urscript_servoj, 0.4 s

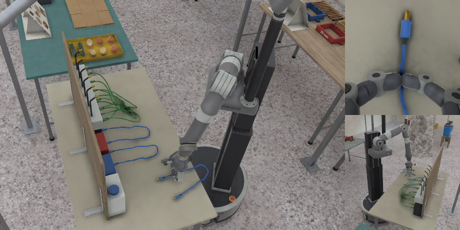R joints -83 62 -14 113 56 4 81, 257 426 826, 18 4 -98, 48 -87 6, 0, tips 0 -13 160, 30 95 176, 0 7 162, -30 103 173. Torso joints 943. Base. Camera 231 1498 2454, 5 -68 -73, -98 -17 9
servoj([-1.4523, 1.0805, -0.2367, 1.9687, 0.9702, 0.0613, 1.4084])
rq_move(255)
set_thumb([0.000, -0.013, 0.160])
set_index([0.030, 0.095, 0.176])
set_middle([0.000, 0.007, 0.162])
set_ring([-0.030, 0.103, 0.173])
set_torso([0.943])
set_base([0.000, 0.000, 0.0000])

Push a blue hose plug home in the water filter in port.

servoj([-1.4141, 1.1308, -0.2388, 1.9056, 0.9677, 0.0714, 1.3956])
set_thumb([0.000, 0.008, 0.143])
set_index([0.030, 0.094, 0.177])
set_middle([0.000, -0.026, 0.135])
set_ring([-0.030, 0.107, 0.171])
set_base([0.000, 0.000, 0.0001])
